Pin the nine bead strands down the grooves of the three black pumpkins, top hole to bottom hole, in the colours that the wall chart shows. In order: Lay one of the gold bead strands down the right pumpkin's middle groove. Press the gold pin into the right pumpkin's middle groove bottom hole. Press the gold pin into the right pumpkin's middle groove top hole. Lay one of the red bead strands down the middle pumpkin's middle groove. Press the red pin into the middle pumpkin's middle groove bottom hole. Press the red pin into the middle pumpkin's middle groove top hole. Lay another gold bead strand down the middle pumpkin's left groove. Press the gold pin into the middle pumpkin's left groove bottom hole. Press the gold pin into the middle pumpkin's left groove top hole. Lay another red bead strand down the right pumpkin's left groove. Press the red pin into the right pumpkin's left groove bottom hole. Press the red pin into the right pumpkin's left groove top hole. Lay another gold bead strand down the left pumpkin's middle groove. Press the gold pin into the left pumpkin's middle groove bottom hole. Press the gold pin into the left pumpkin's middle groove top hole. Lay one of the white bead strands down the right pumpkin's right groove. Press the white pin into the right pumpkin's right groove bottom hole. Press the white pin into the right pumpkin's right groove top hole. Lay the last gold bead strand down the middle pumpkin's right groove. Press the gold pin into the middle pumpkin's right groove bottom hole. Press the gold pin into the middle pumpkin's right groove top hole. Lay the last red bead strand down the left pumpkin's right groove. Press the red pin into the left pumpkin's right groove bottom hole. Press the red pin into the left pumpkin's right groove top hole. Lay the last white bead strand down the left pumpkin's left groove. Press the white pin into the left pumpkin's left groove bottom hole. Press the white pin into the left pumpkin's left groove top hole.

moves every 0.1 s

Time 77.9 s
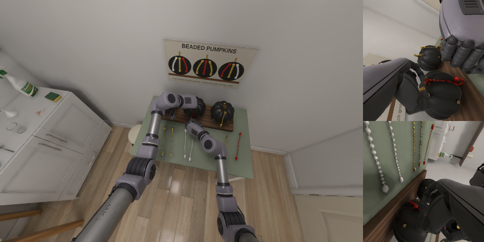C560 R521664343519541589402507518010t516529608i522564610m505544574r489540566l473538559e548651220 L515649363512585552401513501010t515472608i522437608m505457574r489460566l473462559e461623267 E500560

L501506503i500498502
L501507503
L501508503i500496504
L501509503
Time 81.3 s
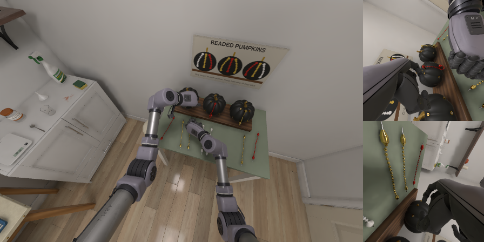C560 R516670343518541590402507516010t516529608i522564610m505544574r489540566l473538559e545657220 L509645359511585552401513499011t515472608i523435609m505457574r489460566l473462559e458629264 E500560

hold
hold
hold
R499503500497500501500 L499503501
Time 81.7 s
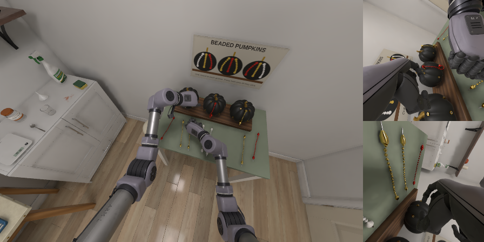C560 R516670343518541590402507516010t516529608i522564610m505544574r489540566l473538559e545657220 L509645359511585552401513499011t515472608i523435609m505457574r489460566l473462559e458629264 E500560

R498507500493500503500 L497507503501500500500
R497512501488500505500 L495512505502500499500
R496515500484500506500 L494516505502499499500
R495515500483500506500 L494517505502499499500
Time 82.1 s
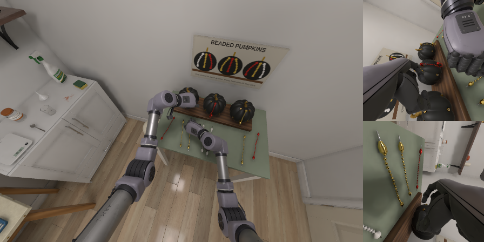C560 R514675343515556581401504515010t516529608i522564610m505544574r489540566l473538559e547656225 L507650360511584554401514499011t515472608i523435609m505457574r489460566l473462559e457630264 E500560

R495514499483500506500 L494517505503500499500
R494512498482501506500 L494517505503500499500
R494511497482501505500 L494516505503499500500
R494510497482501505500 L494516505502499500500
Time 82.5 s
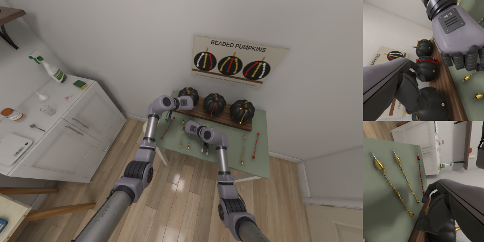C560 R512681341510576564401500516010t516529608i522564610m505544574r489540566l473538559e547653233 L505657363511581557401515499011t515472608i523435609m505457574r489460566l473462559e455632263 E500560

R494509496482502504500 L494516505502499499500
R493507495482502504500 L494515504503499499500
R492505494482502504500 L494515503
R492505493481502503500 L495515503502499500500
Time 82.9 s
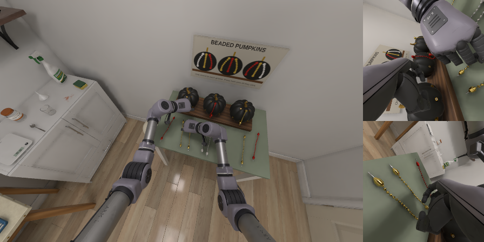C560 R509685338507591540402499519010t516529608i522564610m505544574r489540566l473538559e547650240 L502664365511580560401516498011t515472608i523435609m505457574r489460566l473462559e453633262 E500560

R492505492481502503500 L495514504503499500500
R492505492482502503500 L494515503502499500500
R492505491482502503500 L494515503502498499500
R491504490482502502500 L495514503
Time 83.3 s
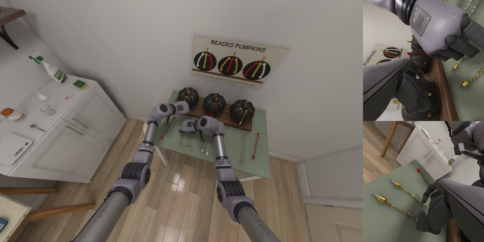C560 R505688333504599513403501522010t516529608i522564610m505544574r489540566l473538559e546646248 L499670366511577562401516497011t515472608i523435609m505457574r489460566l473462559e452634262 E500560

R491504489481503502500 L495516502502499500500
R491504488482503502500 L495515501503498501500
R490505486482503502500 L496517500
R489506483482503503500 L497519498502499500500
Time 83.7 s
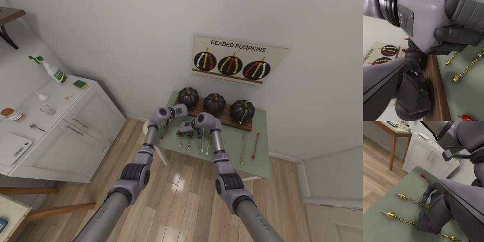C560 R501690327502599489403504525010t516529608i522564610m505544574r489540566l473538559e544641254 L498676367509576565401516495011t515472608i523435609m505457574r489460566l473462559e451634261 E500560

R489506482482503503500 L497521498502498500500
R489507481482504502500 L498523496502498501500
R489507481483504502500 L499522495502498501500
R491505486487503502500 L499517495502498501500
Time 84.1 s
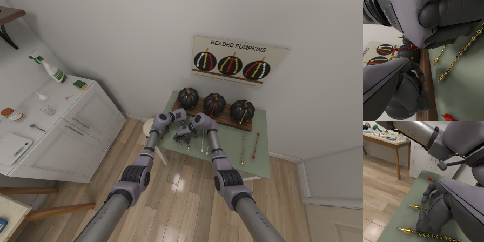C560 R496693317496591459405509529010t516529608i522564610m505544574r489540566l473538559e543639257 L496687366507574567401516493011t515472608i523435609m505457574r489460566l473462559e452636259 E500560

R494504490491502501500 L499512496
R497502495 L500507498
hold
R500500500500500500500
hold
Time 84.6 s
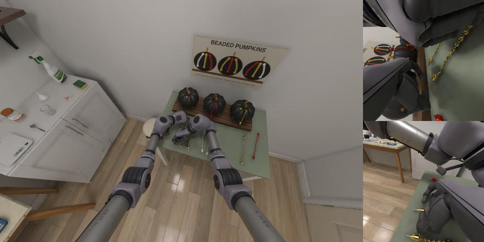C560 R494694314495588452405511530010t516529608i522564610m505544574r489540566l473538559e542638258 L496690365506573568401515492011t515472608i523435609m505457574r489460566l473462559e452637258 E500560

R500501500
R500503500
R500505500500501500500
R500506500
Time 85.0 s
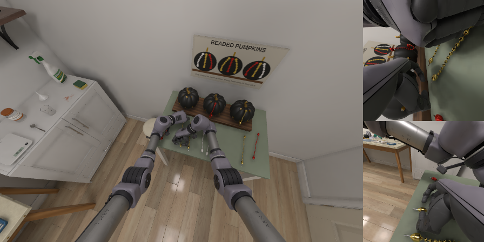C560 R494695314494587452405511530010t516529608i522564610m505544574r489540566l473538559e542638258 L496690365506573568401515492011t515472608i523435609m505457574r489460566l473462559e452637258 E500560

R500506500
R500505501
R500505501
R500505500
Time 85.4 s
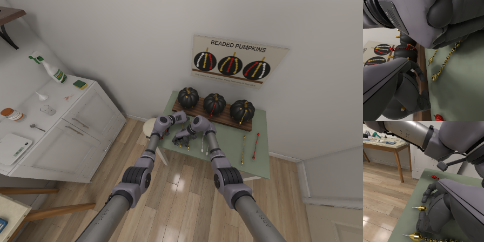C560 R494697314494587452405511531010t516529608i522564610m505544574r489540566l473537559e543638259 L496690365505573568401515492011t515472608i523435609m505457574r489460566l473462559e452637258 E500560

R501505500
R501506499
Rt500498500
Rt500501500i500498500m500500499r500500499
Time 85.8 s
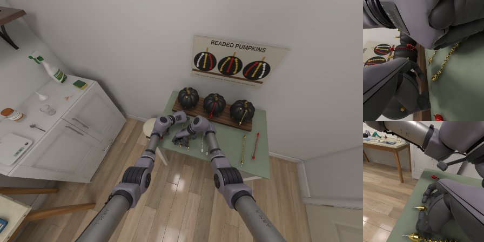C560 R493698314494588453405510531010t516528608i522563609m505544574r489540566l473537559e543638259 L496690365505573568401515492011t515472608i523435609m505457574r489460566l473462559e452637258 E500560

Rt500504499i500496499m500500497r500500497l500500498
Rt500505498i500495498
Rt500504499i500496499m500500497r500500497l500500497
Rt499501501i500499501m500500497r500500497
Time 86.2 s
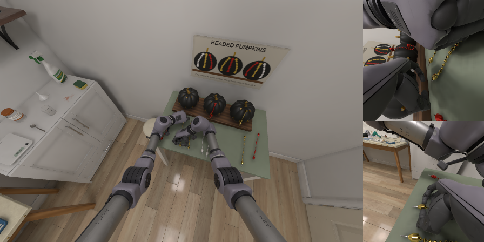C560 R493698315494588453405510531004t517532606i522559607m505544571r489540562l473537556e543638259 L496690365505573568401515492011t515472608i523435609m505457574r489460566l473462559e452637258 E500560

Rt499500501m500500497l500500498
Rm500500497r500501498l500501499
Rt500505499i500495499
Rt500510497i499490497m500500498r500501498l500501499
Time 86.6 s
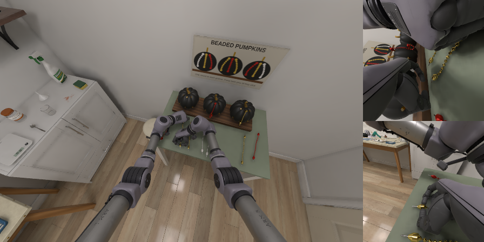C560 R494698315494588453405510531002t517534606i522557607m505544568r488541560l473538555e543637259 L496690365505573568401515492011t515472608i523435609m505457574r489460566l473462559e452637258 E500560

Rt500512496i499489495m500500497r500501498l500501498
Rt500512495i499490495r500501497
Ri499490495m500500497l500501498
Rt501512496m500501498r500501498l500501498
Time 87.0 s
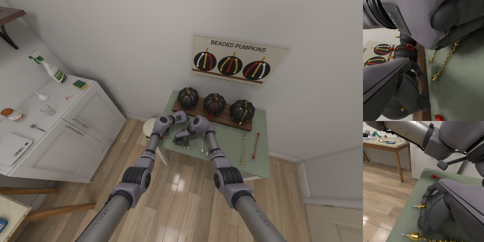C560 R494698315494588452405510531000t516535606i522556607m505544564r488542557l473539552e543637259 L496690365506573568401515492011t515472608i523435609m505457574r489460566l473462559e452637258 E500560

R500500499500500500500m500501498
R501495500501499501500 L499500500500499500500
R504490503503498502500 L498498503501499500500
R508486506505496504500t502509496i499491496l500501499 L498496505503499500500
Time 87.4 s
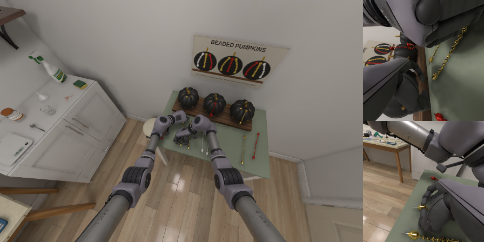C560 R495695316493589455405507529000t515535607i522556608m505545563r488543556l472540551e543638258 L495689366505572569402515491011t515472608i523435609m505457574r489460566l473462559e452637258 E500560

R512485507508493505500t502505498i500495498r500501499 L497495507505498499500
R513487508511491506500t502504499i500496499 L498497505505497499500
R513488507512490507500t502504498 L499499502505497499500
R511489507512491507500 L500499500505498500500
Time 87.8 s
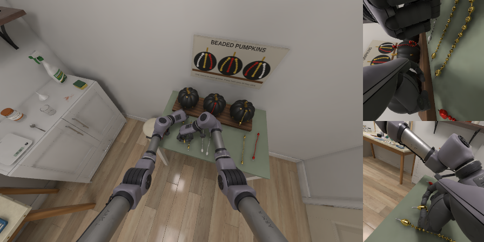C560 R500689320490595470401494516001t515534608i522556609m505545563r488544555l472541550e547639257 L495688367503567574402517489011t515472608i523435609m505457574r489460566l473462559e453638257 E500560

R509492505513491506500 L501500498505499500500
R507494503514491506500t501507497i499494497 L502500497504499499500
R506495502514491506500 L503500495
R505496502514492506500 L504499495501500500500
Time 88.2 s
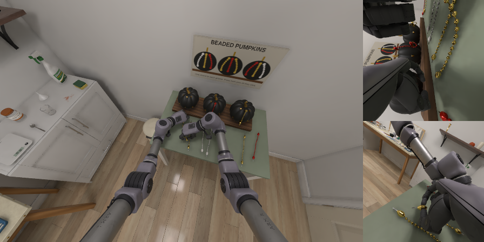C560 R503686322483598489401483500001t514534608i522556609m505545563r488544555l472541550e549642254 L496688366503563577402518488011t515472608i523435609m505457574r489460566l473462559e454640254 E500560

R504497502514492506500 L504499495
R503498501514492506500 L504499494
R502498501515493505500 L504501494499501500500
R501498501515493505500 L503502494497502500500
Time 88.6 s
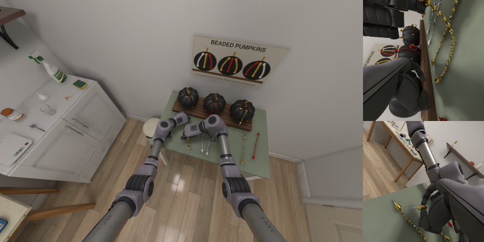C560 R504685323475596508404477484001t514534608i522556609m505545563r488544555l472541550e551645250 L497688363504564577402518489011t515472608i523435609m505457574r489460566l473462559e455642251 E500560

R501499500515493506500 L503503494496502501500
R500499501515493506500 L504505493495502501500
R500500500514493505500 L504507492494502501500
R499501500513494505500 L503508492494502501500
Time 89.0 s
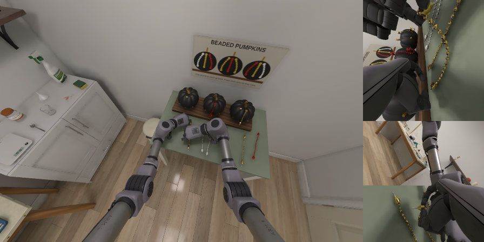C560 R504685324465590526409474468001t514534608i522556609m505545563r488544555l472541550e553647246 L499691360505570571402516491011t515472608i523435609m505457574r489460566l473462559e454642251 E500560

R499502499510495504500 L502507495495501501500
R500501499507497502500 L501505496
R500500500 L501502498
L500501499499500500500
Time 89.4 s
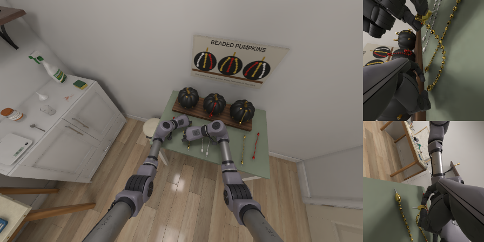C560 R503685324461586532411474463001t514534608i522556609m505545563r488544555l472541550e553648244 L500693358505573569402515491011t515472608i523435609m505457574r489460566l473462559e454642251 E500560

hold
hold
L500501500
L500503500500501500500
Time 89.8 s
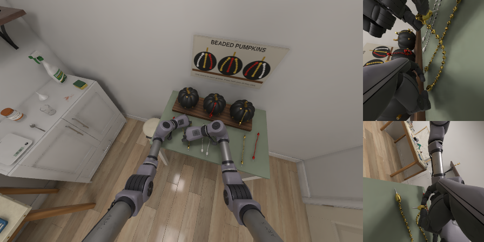C560 R503685324461587532411474463001t514534608i522556609m505545563r488544555l472541550e553648244 L500693358505573568402515491011t515472608i523435609m505457574r489460566l473462559e454642251 E500560

L500505501
L499505501
L500506500
L500506499
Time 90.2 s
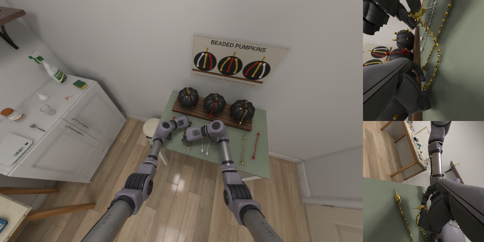C560 R503685324461587532411474463001t514534608i522556609m505545563r488544555l472541550e553648244 L499695359505573568401515492011t515472608i523435609m505457574r489460566l473462559e454641253 E500560

L500505500
L500505500
L500504500
L500505500
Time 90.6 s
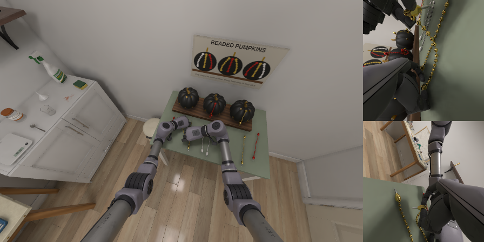C560 R503685324461587532411474463001t514534608i522556609m505545563r488544555l472541550e553648244 L499696359505573568402515491010t515471608i523436609m505457574r489460566l473462559e454641253 E500560

L500504499
Lt501498500i500502500m500500499r500500499
Lt502496499i500504499m500500497r500500497l500500497
Lt502493498i500507498
Lt502489496i499510496m500500497r500500497
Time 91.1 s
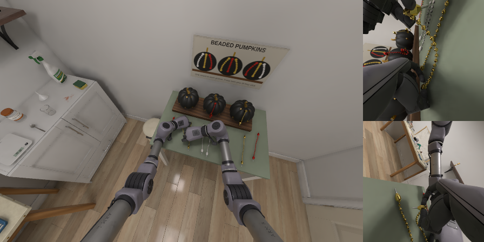C560 R503685324461587532411474463001t514534608i522556609m505545563r488544555l472541550e553648244 L500697359505573568402515491005t515468607i522439607m505457572r489460564l473462557e454641253 E500560

Lt502489496i499510496m500500497r500500497l500500498
L500503499t501490497i499508497m500500497l500500498
Li499509497m500500497r500500497l500500498
L500500499t502490496m500500497r500499497l500500498
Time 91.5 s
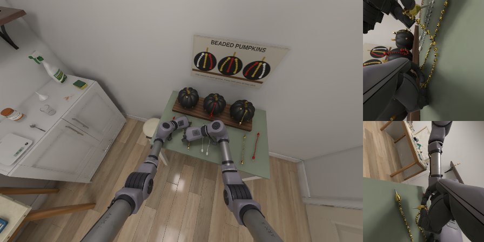C560 R503685324461587532411474463001t514534608i522556609m505545563r488544555l472541550e553648244 L500697359505573568402515491000t515464607i522442606m505457569r489460560l473462555e454640253 E500560

L500496500t502489495i499510496m500500497l500499498
R501499500503498500500 L501490500498500499500t503488494i499511495m500500497r500499498l500499498
R503497501505495499500 L502485500496500498500t502491496i499509496m500500497r500499498l500499498
R505495502508493498500 L504485500493500497500t502496498i500505498r500499498l500499498
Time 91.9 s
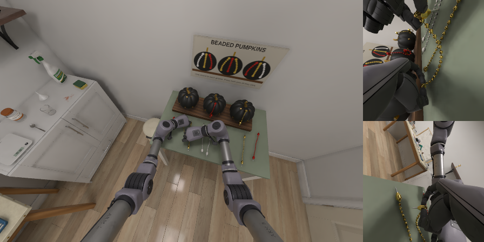C560 R504684324461585534412476459001t514534608i522556609m505545563r488544555l472541550e553648244 L500693359506575566402516491000t514464607i522442608m505457565r488459557l473461552e454641253 E500560

R506493503511491497500 L507486500491500496500m500499498
R507493503513489497500 L508486500489500495500r500499499l500499499
R507492503514489497500 L508486499488499495500m500498499
R507492502513489497500t502506498 L507485499489499495500
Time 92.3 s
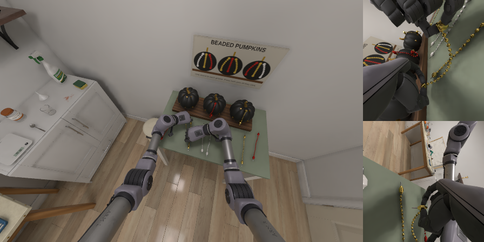C560 R507681326458580544419489443001t514534608i522556609m505545563r488544555l472541550e555648245 L503687358511584554403521487001t515465607i522442608m505455563r488457556l472460551e454638257 E500560

R507493502513489497500 L507484498489500495500
R508493503513489497500 L508483498488500495500
R508492503513488497500 L508484498488499496500
R507492503513488497500 L508483497488499496500
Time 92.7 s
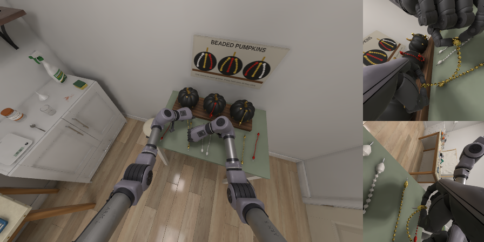C560 R510677327453572551430506429001t515534608i522556609m505545563r488544555l472541550e557647245 L507680357517591539405525482001t515465607i522442608m505455562r488457556l472460551e454634261 E500560

R507492502513489497500 L507483496488499496500
R507492502513489497500 L507483496488499496500
R507493502513489497500 L508482496488499496500
R508492503513489497500 L508482495488499496500
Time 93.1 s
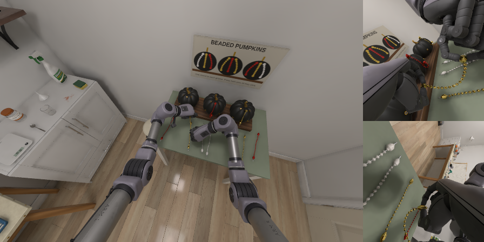C560 R512674328447563557444524421001t515534608i522556609m505545563r488544555l472541550e559647246 L511673354522595522407527476001t515465607i522442608m505455562r488457556l472460551e455629265 E500560

R508493503513489497500 L507482495488498497500
R507493503513489497500 L507482495488498497500
R507493502513489497500 L507482495488499496500
R507492503513489497500 L507481494488499496500
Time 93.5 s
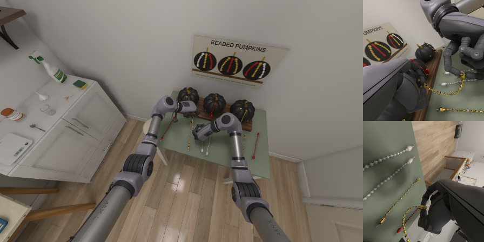C560 R516670330440554559459543419001t515534608i522556609m505545563r488544555l472541550e561647246 L514665351527596505409527468001t515465607i522442608m505455562r488457556l472460551e456625269 E500560

R508492503513489497500 L508481494488499497500
R508492502513489497500 L508482493488498497500
R507492502513489497500 L508481493488498497500
R507493502513489497500 L507482493488499497500
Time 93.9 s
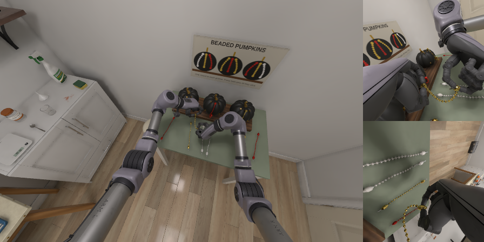C560 R518666330432545558475560424001t515534608i522556609m505545563r488544555l472541550e564646246 L518657347532594488411525461001t515465607i522442608m505455562r488457556l472460551e457621271 E500560

R507493503513490497500 L507482494489499497500
R506494503510492497500 L506485495491499497500
R504496501507494498500 L504490496493499498500
L502495498
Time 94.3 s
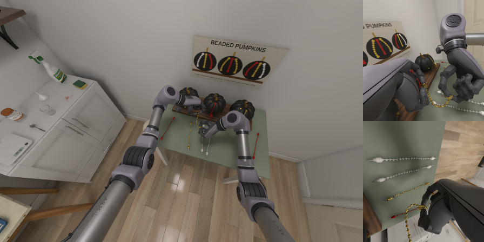C560 R521663331426539555487572432001t515534608i522556609m505545563r488544555l472541550e566646246 L520650345536590476413523457001t515465607i522442608m505455562r488457556l472460551e457618274 E500560

R500499500501499500500
hold
hold
hold
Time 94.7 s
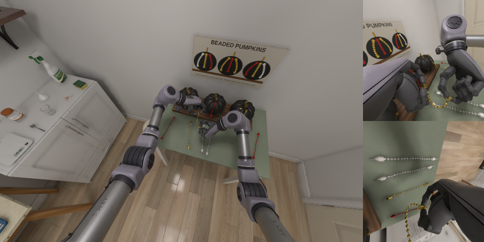C560 R521663331426538555488573433001t515534608i522556609m505545563r488544555l472541550e566646246 L521649345536590476413523456001t515465607i522442608m505455562r488457556l472460551e457618274 E500560

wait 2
B501501498
B503507493
B506515486
B509523477
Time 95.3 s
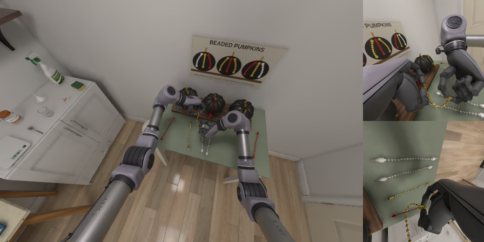C560 R521663332426538555487573433001t515534608i522556609m505545563r488544555l472541550e566646246 L521650345536590475413523457001t515465607i522442608m505455562r488457556l472460551e457618274 E500560

R499500501 B513531469
B516538462
B520544456
B522549450
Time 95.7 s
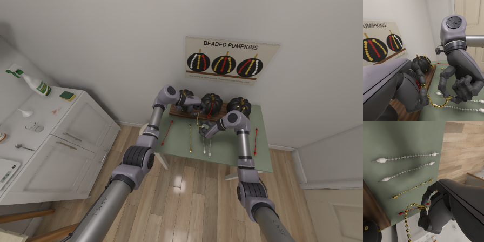C560 R523659334427538557485573433001t515534608i522556609m505545563r488544555l472541550e566641248 L523645347535590474412523459001t515465607i522442608m505455562r488457556l472460551e457613279 E500560

B524554445
B526558442
B528561439
B528561438
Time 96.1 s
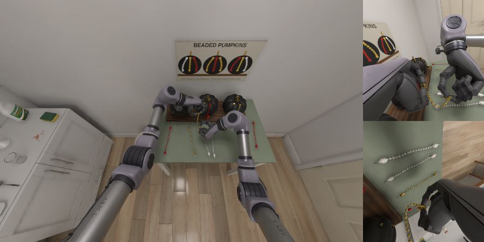C559 R526659336427538557485573433001t515534608i522556609m505545563r488544555l472541550e569642249 L526646349535590474411523460001t515465607i522442608m505454562r488457556l472460551e460614280 E500560

B529562436
B529562436
B527559439
Lt502495499i500506497 B526557442
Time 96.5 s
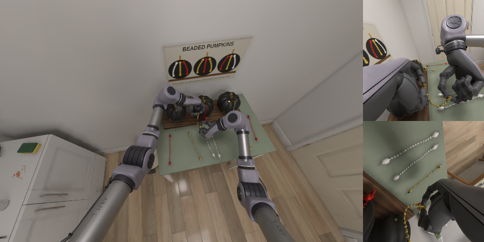C559 R528663332428538558485573433001t515534608i522556609m505545563r488544555l472541550e571645245 L528649345535590474411523460001t515465607i522442608m505455562r488457556l472460551e463617277 E500560

B524554446
B522550449
B519544455
B517538462
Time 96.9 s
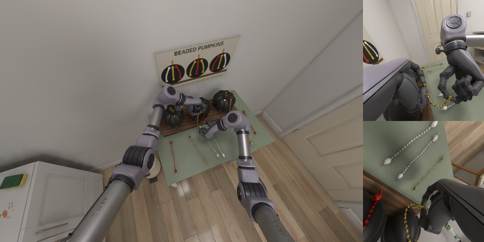C560 R527659331427538557486573433001t515534608i522556609m505545563r488544555l472541550e571642245 L527646344535590475412523459001t516465608i522443608m505454562r488457556l472460551e462614275 E500560

B513531469
B509523477
L501500499 B506515485
hold
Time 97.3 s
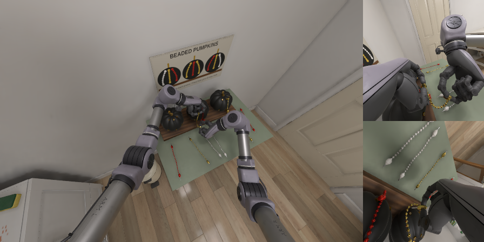C560 R526659332426538555487573433001t515534608i522556609m505545563r488544555l472541550e571642247 L526646345536590475413523457001t516465608i522443608m505454562r488457556l472460551e462614275 E500560

hold
hold
hold
hold
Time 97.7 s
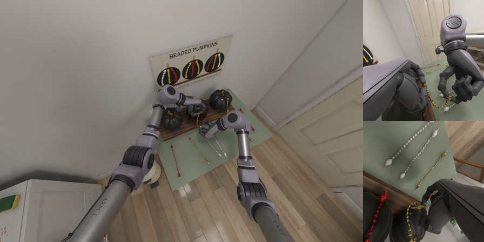C560 R526659332426538555487573432001t515534608i522556609m505545563r488544555l472541550e571642247 L526646345536590475413523457001t516465608i522443608m505454562r488457556l472460551e462614274 E500560

hold
hold
hold
R499502502501501503500 L500500502500498499500
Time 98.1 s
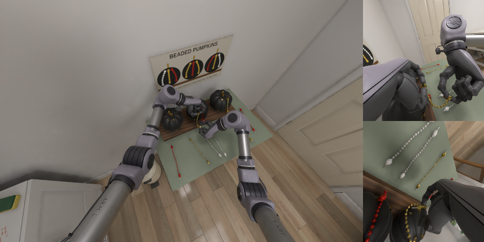C560 R526659332426538555487573433001t515534608i522556609m505545563r488544555l472541550e571642247 L526646345536590475413523457001t516465608i522443608m505454562r488457556l472460551e462614274 E500560

R498504504502503506500 L499501503499496497500
R497507506503504509500 L499502505499493496500
R495510508504506512500 L498503507498491495500
R494511509504507514500t502508497 L498503508498490493500
